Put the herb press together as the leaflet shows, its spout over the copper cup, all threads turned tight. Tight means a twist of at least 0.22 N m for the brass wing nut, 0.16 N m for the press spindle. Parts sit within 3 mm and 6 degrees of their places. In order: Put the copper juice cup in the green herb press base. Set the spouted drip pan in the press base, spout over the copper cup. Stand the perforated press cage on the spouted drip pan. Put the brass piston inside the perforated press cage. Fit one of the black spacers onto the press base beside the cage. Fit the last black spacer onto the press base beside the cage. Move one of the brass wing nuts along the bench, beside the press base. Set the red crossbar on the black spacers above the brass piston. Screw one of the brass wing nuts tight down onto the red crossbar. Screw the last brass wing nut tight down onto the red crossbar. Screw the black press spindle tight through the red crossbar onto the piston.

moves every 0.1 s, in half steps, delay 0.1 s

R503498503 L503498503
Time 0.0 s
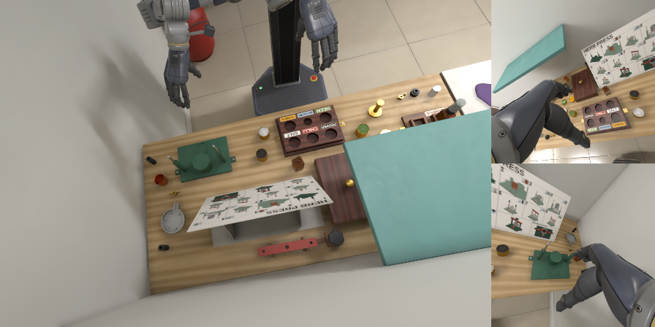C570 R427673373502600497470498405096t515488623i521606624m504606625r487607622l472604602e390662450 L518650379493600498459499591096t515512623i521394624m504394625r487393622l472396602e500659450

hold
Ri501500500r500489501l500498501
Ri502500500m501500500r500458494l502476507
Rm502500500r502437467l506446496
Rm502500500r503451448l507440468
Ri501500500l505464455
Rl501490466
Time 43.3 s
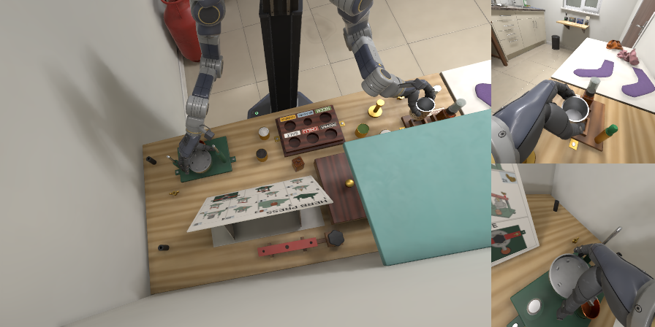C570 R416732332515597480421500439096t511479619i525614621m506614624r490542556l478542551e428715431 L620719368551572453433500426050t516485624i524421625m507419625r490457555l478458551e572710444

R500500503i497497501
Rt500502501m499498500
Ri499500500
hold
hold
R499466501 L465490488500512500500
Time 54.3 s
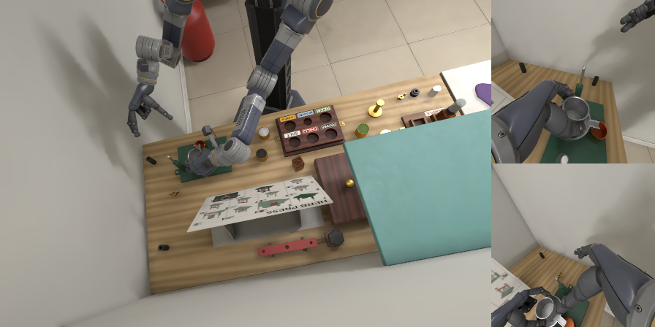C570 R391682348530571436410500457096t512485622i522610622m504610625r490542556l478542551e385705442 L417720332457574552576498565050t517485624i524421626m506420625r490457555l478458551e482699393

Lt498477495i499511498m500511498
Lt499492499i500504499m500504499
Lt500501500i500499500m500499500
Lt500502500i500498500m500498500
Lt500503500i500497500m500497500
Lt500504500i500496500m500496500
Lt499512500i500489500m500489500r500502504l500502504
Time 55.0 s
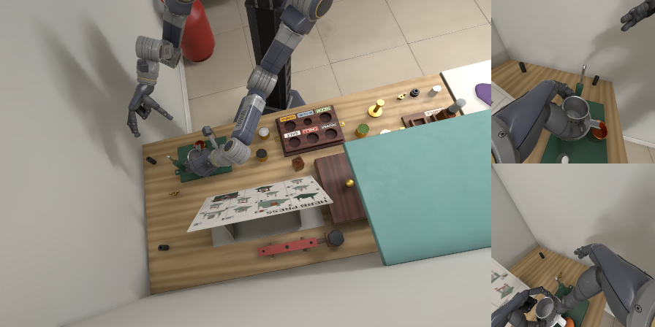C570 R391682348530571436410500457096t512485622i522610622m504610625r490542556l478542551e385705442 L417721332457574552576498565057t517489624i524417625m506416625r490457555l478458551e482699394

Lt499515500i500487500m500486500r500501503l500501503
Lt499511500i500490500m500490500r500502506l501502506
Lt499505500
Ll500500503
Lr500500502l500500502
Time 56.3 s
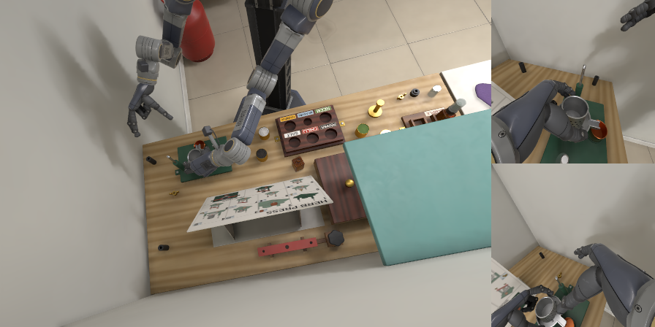C570 R391682348530571436410500457096t512485622i522610622m504610625r490542556l478542551e385705442 L417721332457574552576499565077t515499625i524407626m507407625r490460566l478461559e482699394

Lt500496500i500504500m500505500
Lt500496500i500504500m500505500
Lt500496500i500504500m500505500
Lt500496500i500504500m500505500
Lt500496500i500504500m500505500
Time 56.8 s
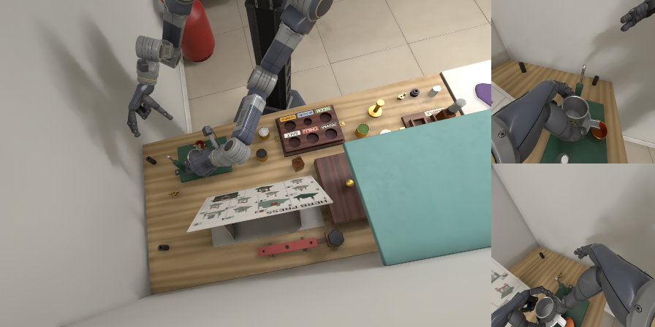C570 R391682348530571436410500457096t512485622i522610622m504610625r490542556l478542551e385705442 L417721332457574552576499565063t515493625i524414626m506416625r490460566l478461559e482699394

Lt500496500i500504500m500505500
Lt500496500i500504500m500499500
Lt500496500i500505500m500498500
Lt500501500i500505500
Lt500499500i500501500m500501500
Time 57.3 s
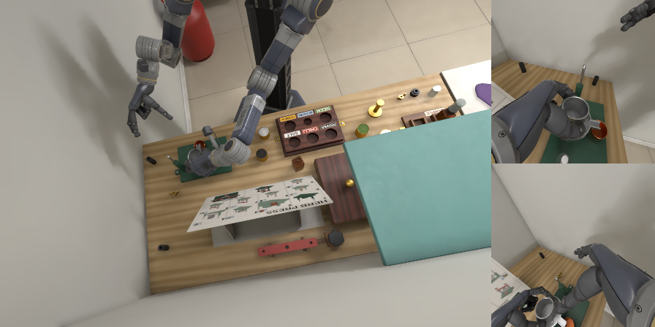C570 R391682348530571436410500457096t512485622i522610622m504610625r490542556l478542551e385705442 L417721332457574552576499565055t515488625i524419626m506417625r490460566l478461559e482699394

Lt500488499i499505499m500506499r500500499l500500499
Lt501476497i499510499m500511498r500500497l501500497
Lt502471494i499514498m499514497
Lr500500497l501499497
Lt502472493i498517497m500516496r500500497
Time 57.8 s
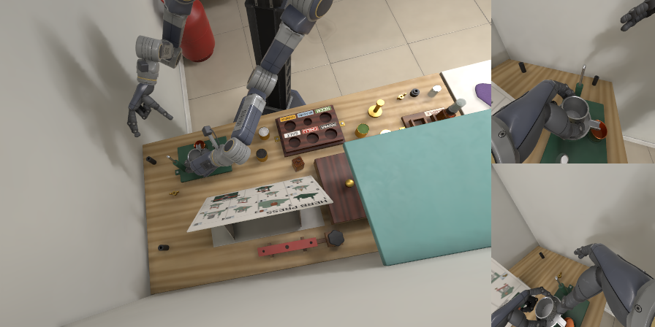C570 R391682348530571436410500457096t512485622i522610622m504610625r490542556l478542551e385705442 L417721332457574552576499565050t515485624i524420625m506419625r490460562l479460556e482699394

Ll500500498
Lr500500497l500500498
hold
L503498503500500503500t502471494r500499497l500499498
L504496501500500508500
L506494503501500514500
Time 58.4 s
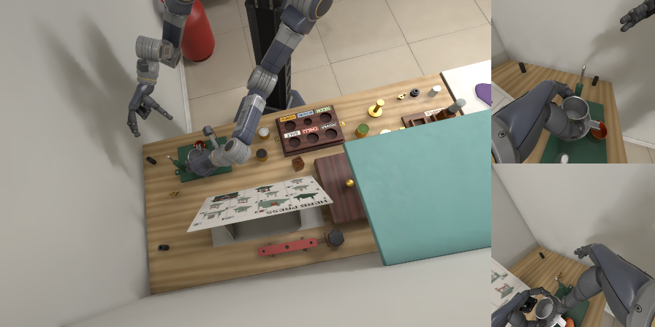C570 R391682348530571436410500457096t512485622i522610622m504610625r490542556l478542551e385705442 L417721332456573552576500565050t515486624i524421625m507420625r491459558l479459553e482699394

L506498503499500516500m499515497r499499499l500499498
L503502503501500511500
L503504503500500506500
L504506501i499515498r500498499
L503506503
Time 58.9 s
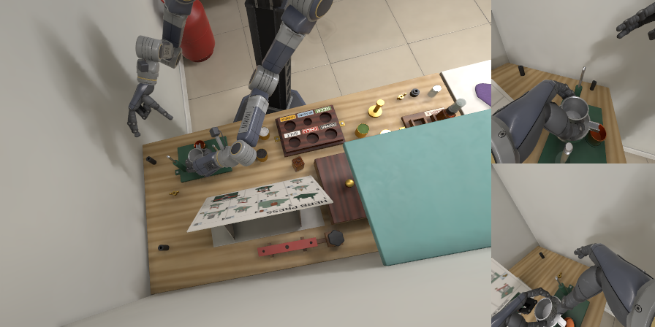C570 R391682348530571436410500457096t512485622i522610622m504610625r490542556l478542551e385705442 L417721332449569552576507565050t515486624i524421625m506420625r490458556l478458551e483700395

L503506503
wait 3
Lt501485498i499508499m500508498
Lt499500500i499500500m500501500
Lt500501500i500498500m500499500
Lt500502500i500497500m500497500
Lt500503500i500497500m500497500
Lt500509500i500493500m500493500r500501502l500501501
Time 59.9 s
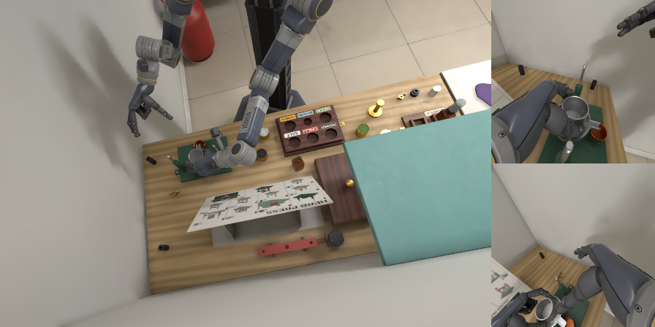C570 R391682348530571436410500457096t512485622i522610622m504610625r490542556l478542551e385705442 L417722332449569552576507565056t515488624i524418625m506417625r490457556l478458550e484701395

Lt500515500i500486500m500486500r500504504l501502505
Lt500513500r500501505l500501504
Lr500501503l501502504
Lr500499504l500501504
Ll501501504
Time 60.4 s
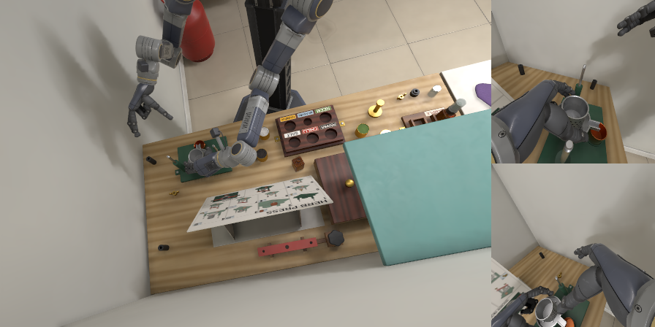C570 R391682348530571436410500457096t512485622i522610622m504610625r490542556l478542551e385705442 L417722333449569552576507565086t515504625i524404626m506403625r490459561l479461556e484701395

Lr500500503
hold
Lr500501501l500500501
Lr500501501
L505486497r500501501
L514464491r500500501
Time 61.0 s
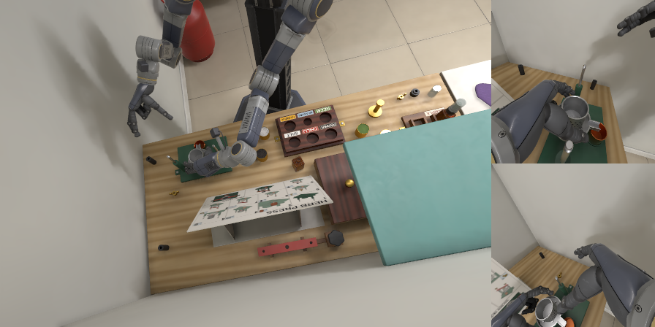C570 R391682348530571436410500457096t512485622i522610622m504610625r490542556l478542551e385705442 L417721332449569552576507565086t515504625i524403625m506402625r490460565l479461560e483700395

L518452486
L516452488
L514462491
L508472494
L505482497
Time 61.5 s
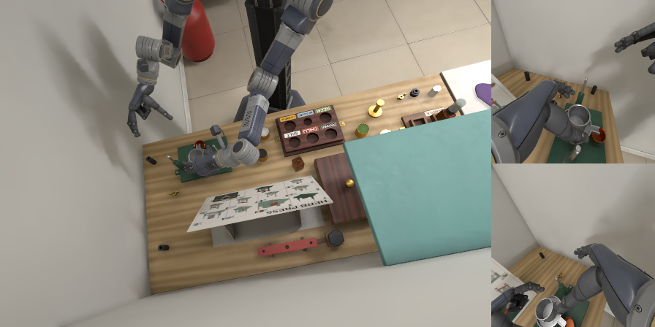C570 R391682348530571436410500457096t512485622i522610622m504610625r490542556l478542551e385705442 L421711329449569552576507565086t515504625i524403625m506402625r490460566l479461560e482698391

hold
L503498500
hold
hold
Li499499500m500501500
Lt500502500i497497500m499514498
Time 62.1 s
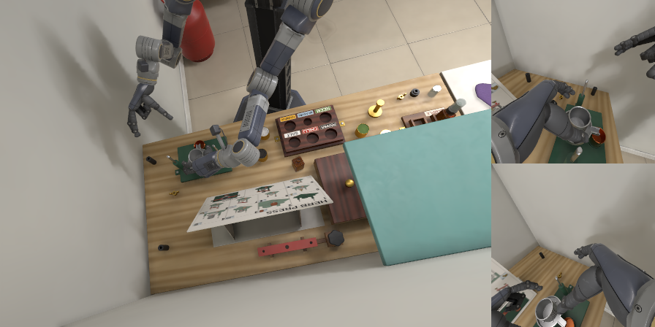C570 R391682348530571436410500457096t512485622i522610622m504610625r490542556l478542551e385705442 L421709328449569552576507565086t515504625i524403625m506403625r490460566l479461560e482697390

Lt500505499i494494499m498540483
Lt500506499i493493499m499546464
Lt500506499i494495499m501534454
hold
hold
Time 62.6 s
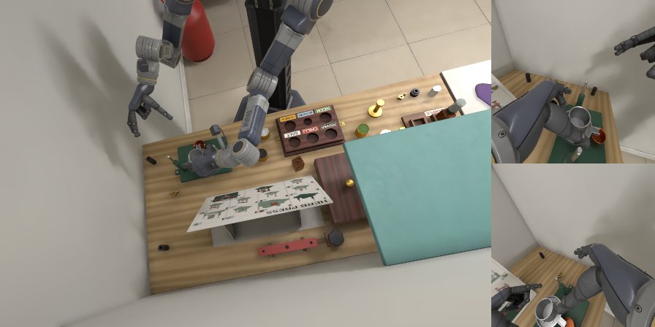C570 R391682348530571436410500457096t512485622i522610622m504610625r490542556l478542551e385705442 L421709328449569552576507565071t515512623i515395624m506456578r490460566l479461560e482697390

hold
hold
L507458504499512501500t500490502i500508501
L516420506497524500500t500486501i500512501
L536422508496530499500t500486501i500510500
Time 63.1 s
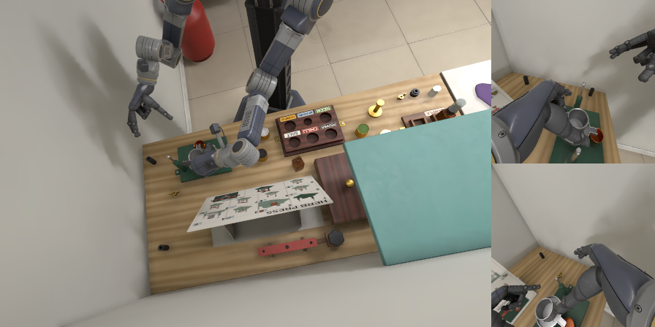C570 R391682348530571436410500457096t512485622i522610622m504610625r490542556l478542551e385705442 L422701329454569555581508558057t515503625i515405627m506457575r490460566l479461560e481693386

L556444515497534500500t500490500i500506499
L574466523497538500500t500489500i500508499
L582486525497536500500t500489500i500510500
L575498521497530500500t500491500i500510500e558516468
L563506519497524500500t500494500m500500499r500500499l500500499e592532467
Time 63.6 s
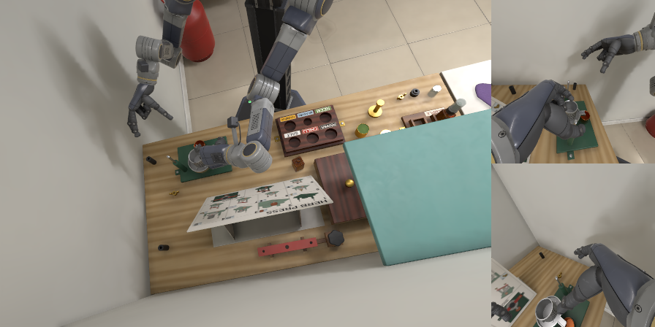C570 R391682348530571436410500457096t512485622i522610622m504610625r490542556l478542551e385705442 L441693335473572564595509529033t515486625i515420626m506457575r490460566l479461560e488691376

L558512519500520500500t500501500r499500500l500499500e599530470
L562512521500522500500t500499499i500505499r499500500e602522473
L572514524500526500500t501489498i501514498m500500498r500500498l500500498e612512471
L581514527499528501500t500497500i500503500m500499500r501500500l501500500e617500474
L587514529497530500500t500502501i500495501m500500501e619488478
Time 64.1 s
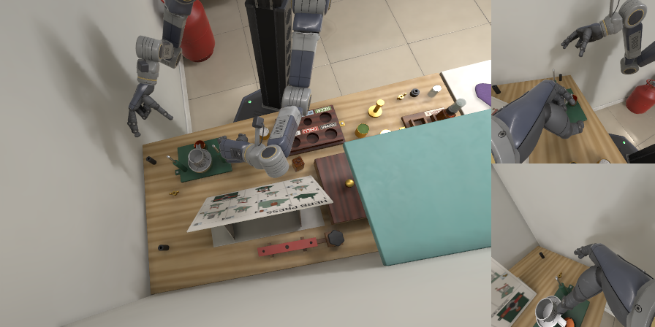C570 R391682348530571436410500457096t512485622i522610622m504610625r490542556l478542551e385705442 L461697341489573567599509506020t515478624i516431625m506457573r490460565l479461558e518697369

L591516530497532500500i499492501l500500501e616476481
L592518532497534500500t500503500e614466484
L595518531497534500500e611454487
L597516533497534500500e603444490
L597516533497534500500e595436493
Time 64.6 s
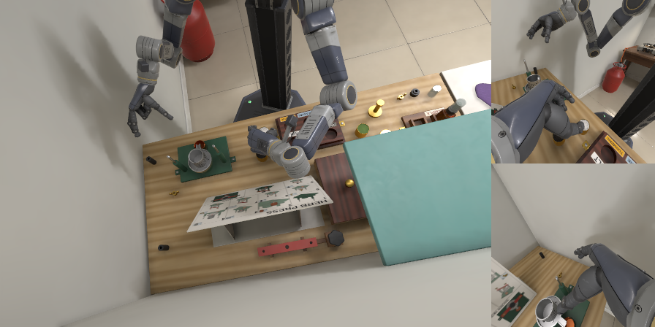C570 R392682348530571436410500457096t512485622i522610622m504610625r490542556l478542551e385705442 L485701348508575566597508478029t515484624i515423626m506457574r491460566l478461559e544690366

L595516531496536499500e585430495
L595516531496536499500e574426499
L595516531496536499500e564428503
L595518531496534499500e555426504
L597518533497534500500e550430510
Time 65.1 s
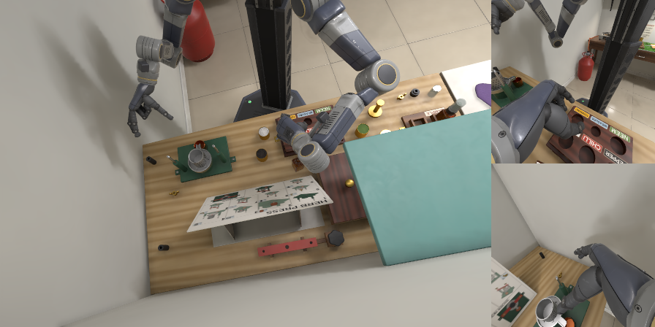C570 R392682348530571436410500457096t512485622i522610622m504610625r490542556l478542551e385705442 L515707358531576556583507445029t515484624i515423626m506457574r491460566l478461559e570668368

L597516533497536500500e542430510
L594516533496536499500e536426511
L595516531496534499500e532426515
L597516533496534499500e526418516
L595518534494536500500e519418512
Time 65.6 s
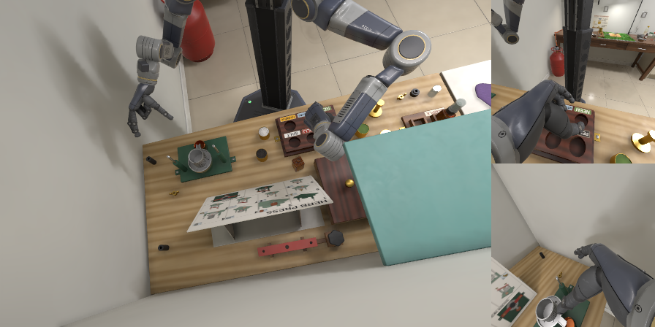C570 R392682348530571436410500457096t512485622i522610622m504610625r490542556l478542551e385705442 L543712366548578541561504421029t515484624i515423626m506457574r491460566l478461559e581647372

L595518534497536500500e511424512
L595516534497534500500e516442525
Re497500497 L594516533496532499500e523468537
L591514533496532499500e526478542
L578512530497528500500e520482534
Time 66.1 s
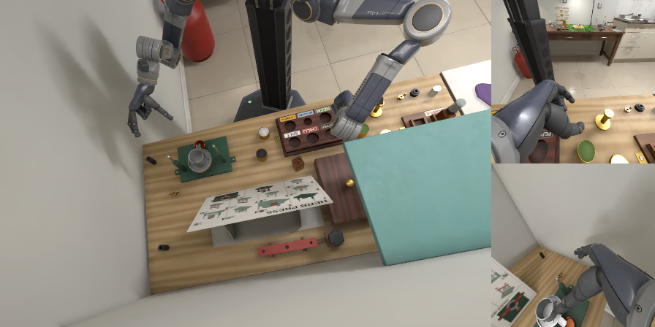C570 R392682348530571436410500457096t512485622i522610622m504610625r490542556l478542551e385705442 L570717375558579521532501405029t515484624i515423626m506457574r491460566l478461559e587633381

L562512523497522500500e517488532
L542508516499516499500e514498526
L525504511500510500500e511506521
L513500506500506500500
L507500504
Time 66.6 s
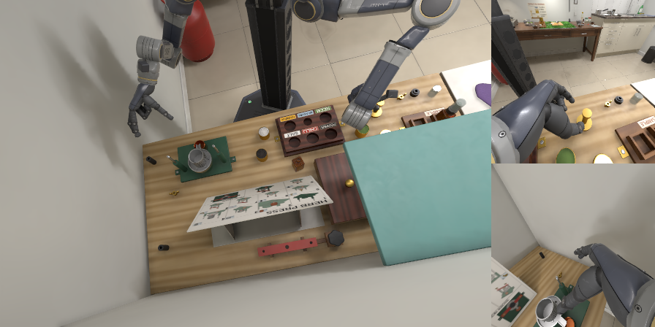C570 R392682348530571436410500457096t512485622i522610622m504610625r490542556l478542551e385705442 L581719378560579512518501402029t515484624i515423626m506457574r491460566l478461559e590632388

hold
hold
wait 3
L496498502
hold
L497500503
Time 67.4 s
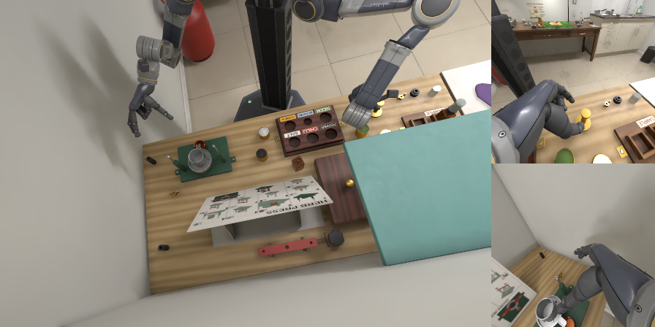C570 R392682348530571436410500457096t512485622i522610622m504610625r490542556l478542551e385705442 L581720378560579512518500402029t515484624i515423626m506457574r491460566l478461559e590632388

hold
hold
L515518511499500499500
L528536517
L531540514
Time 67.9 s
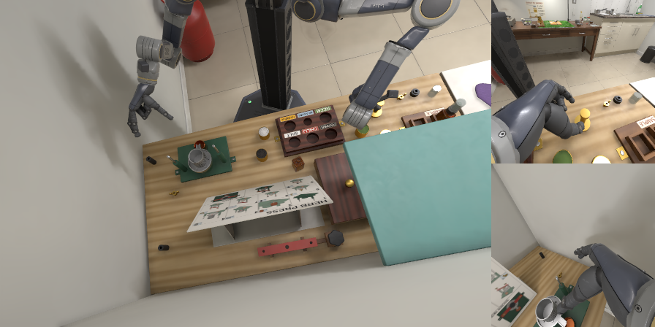C570 R392682348530571436410500457096t512485622i522610622m504610625r490542556l478542551e385705442 L584724380561579511518500402029t515484624i515423626m506457574r491460566l478461559e591635389

L526534510
L519524506
L512514505
L504506504
L502502504
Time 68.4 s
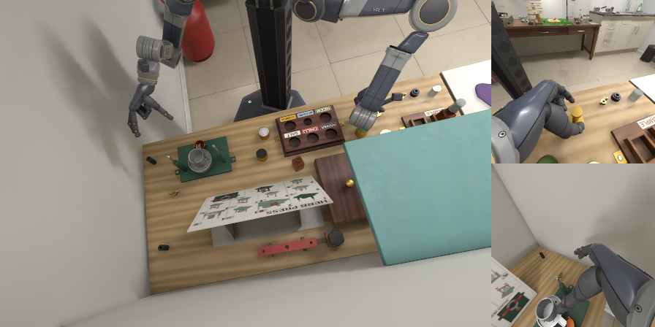C570 R392682348530571436410500457096t512485622i522610622m504610625r490542556l478542551e385705442 L589730381561579511518500402029t515484624i515423626m506457574r491460566l478461559e592638390

hold
L499500501
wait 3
Lt500494500i500506500
hold
Lt500494500i500506500
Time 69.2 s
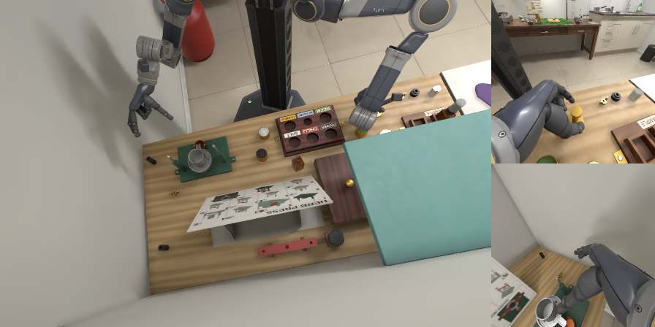C570 R392682348530571436410500457096t512485622i522610622m504610625r490542556l478542551e385705442 L589730381561579511518500402024t515481624i515426626m506457574r491460566l478461559e592639390

Lt500496500i500506500
Lt500496500i500506500
Lt500496500i500506500
Lt500496500i500507500
Lt500496500i501507500
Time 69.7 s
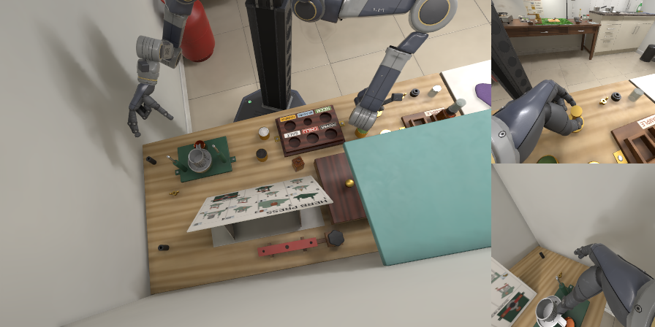C570 R392682348530571436410500457096t512485622i522610622m504610625r490542556l478542551e385705442 L589730381561579511518500402013t515474625i515434626m506457574r491460566l478461559e592639390

Lt500499499i500503499
Lt500491498i501510497m500500499r500500499l500500499
L501500501t501483495i502517494m500500497r500500497l501500497
Lt502478493i504522492
Lm500500497r500500497l501499497
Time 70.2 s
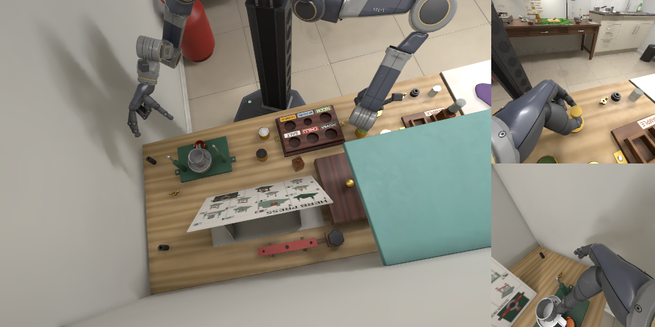C570 R392682348530571436410500457096t512485622i522610622m504610625r490542556l478542551e385705442 L589730381561579511518500402010t515472624i515437626m506457572r491460563l479461557e592639390

Lt503479494m500500497r500500497
Li503522491m500500497l500500498
Lm500500497r499500497l500500498
hold
R490514505500506500500t503510502i502487503m502488500r500498510l501497509 L500482503t502479493m500500497r500499497l500499498
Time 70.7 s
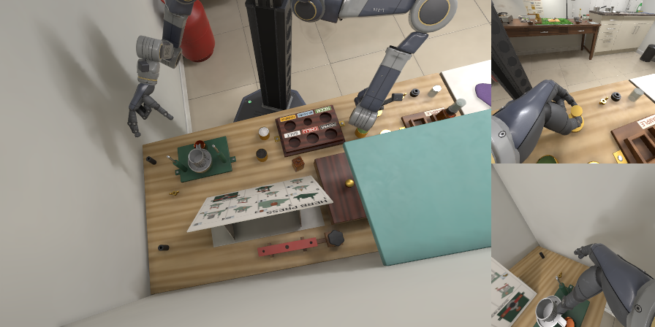C570 R392682348530571436410500457096t512485622i522610622m504610625r490542556l478542551e385705442 L589730381561579511518500402010t516472624i517438626m506457567r490460559l479460554e592639390

R475542504500520500500t503514502i502484503m502484500 L500456503500502500500
R463564505500530500500t502514502i502485502 L499448507500510500500t503478493m500500497r500499498l500499498e501454511
R456574507500534500500t501511501i501488500m501487500 L497460516499522499500e499458510
R454578507500536500500i500489500m500487501 L498476523499532499500e499470510
R455580505500536500500t500502498i500489499m500488500 L500488524500536500500t504478493i502521492m500499499r500498499l500499499e497478506
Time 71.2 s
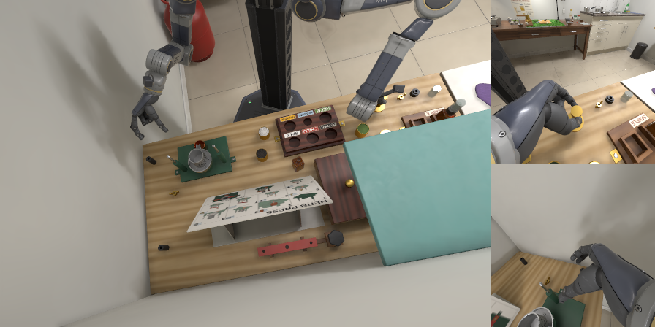C570 R381699348512571431401500483067t515505626i524587625m506587625r490540566l479539560e398712450 L589721383562579501503499400010t515472624i517438626m506457564r490459557l478459551e592629393

R456578504500536500500t500502498i500489500m500488500 L501492523500536500500
R455578505500536500500t500509499i500495500m500495500 L501494523501536499500
R455578505499534501500t500512500i500496500m500496500 L500494524501534499500
R456576504499534501500t500501500i500499500m500499500 L500492524500534500500
R461568505500532500500t500506500i499494500m500494499r500500499l500500499e491496492 L500492521500530500500e510500525
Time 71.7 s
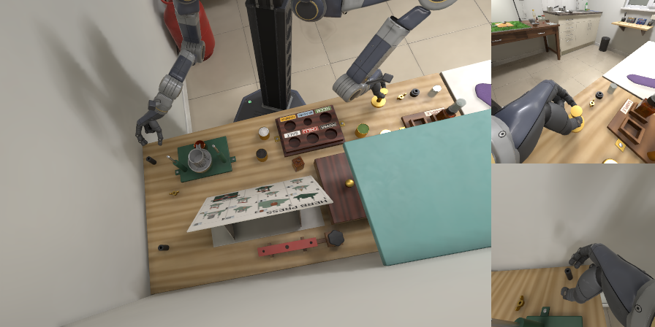C570 R368721349488571431401500516048t515513624i524577625m506576625r490540566l479539560e407715452 L590720388558579480469500405010t516472624i516438626m506456563r490457556l478458551e592625395

R466556505500526500500t500503500i500499500m500499500r500500501l501500500 L498494517500526500500e511508526
R473540503500520500500t500505500r500500501l501500500 L498496514500520500500e507502517
R485526502500514500500t500506500i500498500m500499500r499500500 L501496511500514500500e502502513
R489516503500508500500t501513498i499493499m500494498r500500497l500500498 L499496507499508499500
R495508503501504499500t499500500i500501500m500501500r500499500l499500500 L499496504
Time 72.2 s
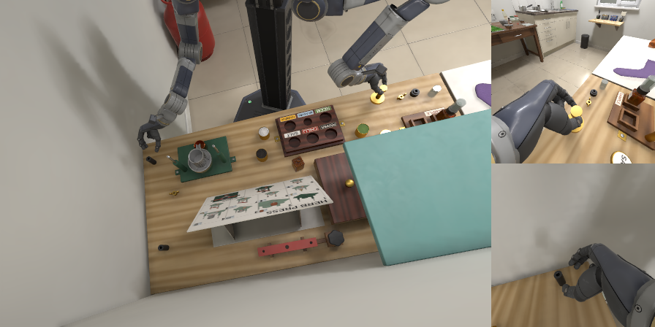C570 R362732349477571434406500533035t516522624i523572625m506572624r490540565l479539559e404714450 L590719391554579471453500412010t516472624i516438626m506456563r490457556l478458551e594626400

R497502503t499496500r500500501l500500501
R499500501500500500500
hold
hold
hold
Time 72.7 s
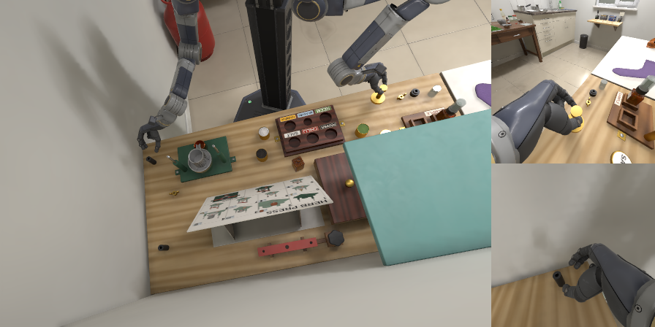C570 R362732349476571434406500533042t515518624i524575625m506575625r490540566l479539560e404714450 L590719391554579470453500412010t516472624i516438626m506456563r490457556l478458551e594626400

R493518483
R487534467
R485538465
R487534470
R490522481
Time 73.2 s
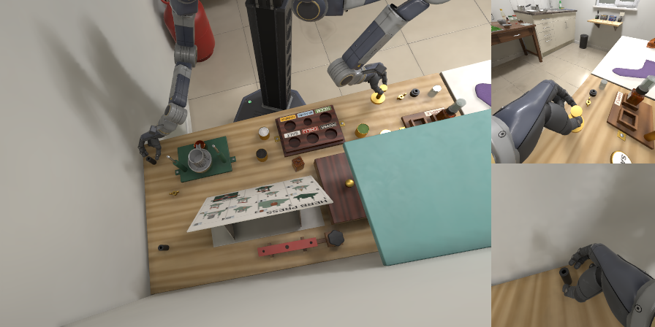C570 R359740341476571434406500533042t515518624i524575625m506575625r490540566l479539560e399712444 L590719391554579470453500412010t516472624i516438626m506456563r490457556l478458551e594626400

R495512490
R498506496
R499504499
hold
R499500501
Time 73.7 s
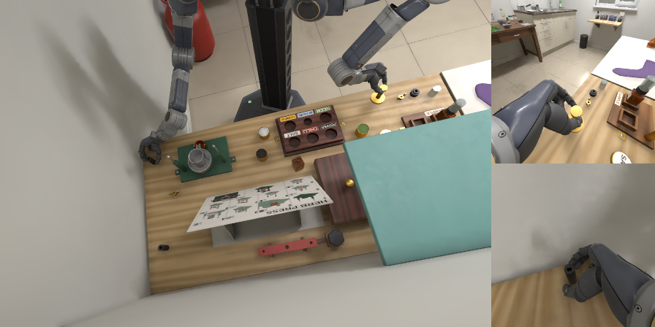C570 R358742339476571434406500533042t515518624i524575625m506575625r490540566l479539560e398711442 L590719391554579470453500412010t516472624i516438626m506456563r490457556l478458551e594626400

hold
hold
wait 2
R497500503
hold
hold
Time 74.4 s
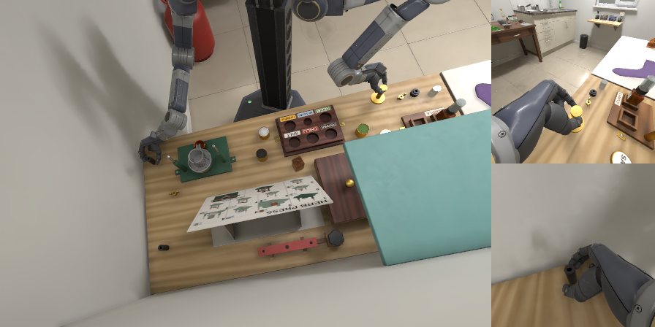C570 R358742339476571434406500533042t515518624i524575625m506575625r490540566l479539560e398711442 L590719391554579470453500412010t516472624i516438626m506456563r490457556l478458551e594626400

hold
Rt500505500i500495500m500495500
hold
Ri500495500m500495500
Rt500503500i500496500m500495500
Rt500503500i500496500m500495500
